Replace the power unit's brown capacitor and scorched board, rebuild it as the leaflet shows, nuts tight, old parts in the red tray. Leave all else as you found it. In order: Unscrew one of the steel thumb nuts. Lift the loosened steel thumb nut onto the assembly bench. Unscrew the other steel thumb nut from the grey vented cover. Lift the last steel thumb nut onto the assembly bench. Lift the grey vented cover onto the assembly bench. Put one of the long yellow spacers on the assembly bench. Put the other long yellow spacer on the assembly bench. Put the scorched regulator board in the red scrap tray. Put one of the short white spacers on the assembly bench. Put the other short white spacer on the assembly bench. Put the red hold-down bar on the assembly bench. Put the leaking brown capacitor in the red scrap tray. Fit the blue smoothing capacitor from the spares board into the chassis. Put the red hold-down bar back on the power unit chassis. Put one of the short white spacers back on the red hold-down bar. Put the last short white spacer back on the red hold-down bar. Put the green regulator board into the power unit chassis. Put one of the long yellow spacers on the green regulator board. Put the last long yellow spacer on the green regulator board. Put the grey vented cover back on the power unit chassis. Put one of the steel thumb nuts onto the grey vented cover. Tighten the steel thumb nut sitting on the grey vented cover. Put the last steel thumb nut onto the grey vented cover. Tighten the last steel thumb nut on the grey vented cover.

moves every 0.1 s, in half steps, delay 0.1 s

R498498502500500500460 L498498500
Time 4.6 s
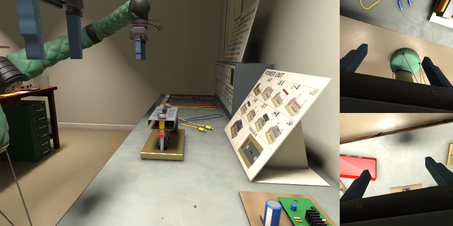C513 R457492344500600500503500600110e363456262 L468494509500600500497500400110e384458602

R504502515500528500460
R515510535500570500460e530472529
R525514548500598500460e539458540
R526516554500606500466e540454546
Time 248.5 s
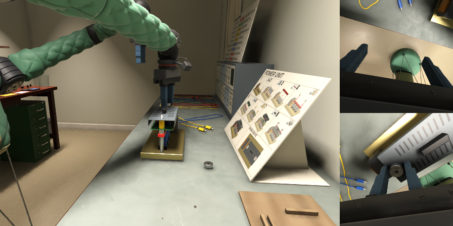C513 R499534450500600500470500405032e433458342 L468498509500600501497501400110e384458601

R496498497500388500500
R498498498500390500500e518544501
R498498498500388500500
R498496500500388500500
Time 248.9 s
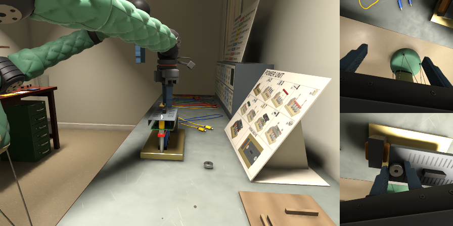C513 R498534450500600500540500408032e435464341 L468498509500600501497501400110e384458601

R498498498500388500500e516540504
R498498498502386500500
R496498497502388500500
R496498499500390500500e513536508
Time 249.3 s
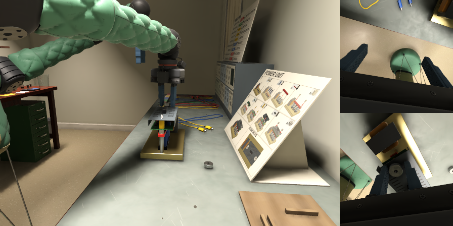C513 R499534450500600500595500467032e437470339 L468498509500600501497501400110e384458601

R498496500500388500500
R498496500500388500500
R498496498500388500500e511528510
R498498498500388500500
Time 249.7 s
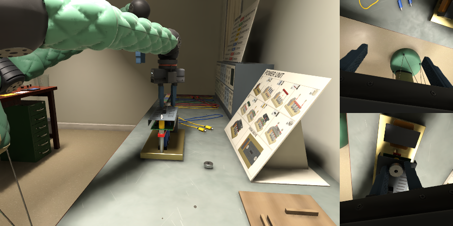C513 R498534450500600500589500546032e438476338 L468498509500600501497501400110e384458601

R498496500500390500500
R496498499500388500500
R498498498500390500500
R498498498500390500500e507524507
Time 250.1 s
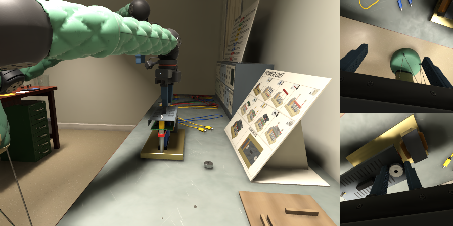C513 R498534450500600500527500596032e439481338 L468498509500600501497501400110e384458601

R498496498500388500500
R496496497500394500500
R498498498500434500500
R498498500500474500500
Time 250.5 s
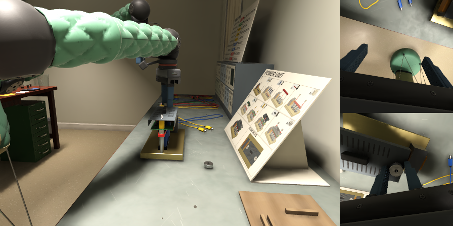C513 R498534450500600499450500587032e440485337 L468498509500600501497501400110e384458601

hold
hold
R498494498
R498492498500500500489
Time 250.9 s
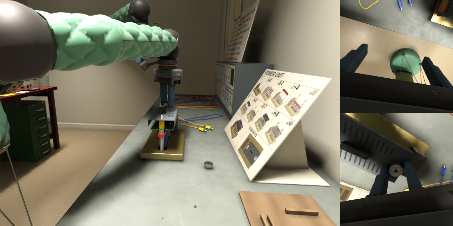C513 R498534450500600499440500580032e440485338 L468498509500600501497501400110e384458601

hold
R496496497
hold
R496498497500508500500
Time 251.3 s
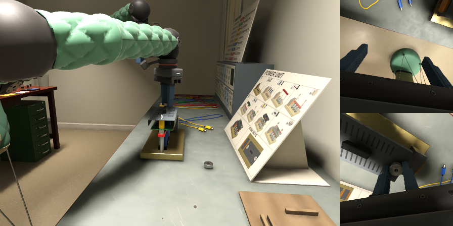C513 R499533450500600499440500580024e440485338 L468498509500600501497501400110e384458601

R496498497500546500500
R496498497500586498500e501490510
R496498497500606498500
R496498497500614500500
